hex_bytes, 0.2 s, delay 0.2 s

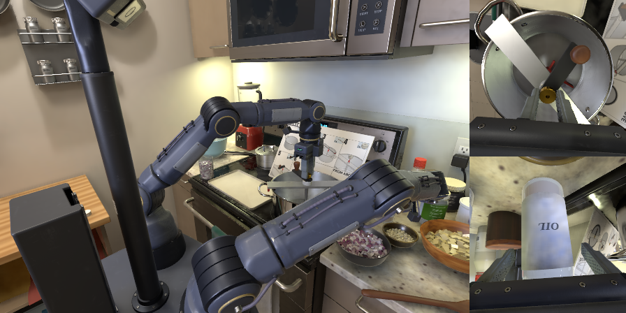R 514 480 789, 2 56 83, -100 0 2, 110. L 237 404 811, 0 100 0, 73 0 68, 27. Base. Camera 585, -2 37 93, 100 5 0

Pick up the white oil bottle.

7FF8008068008008000008007FD8057FC800D6EFFF800800800
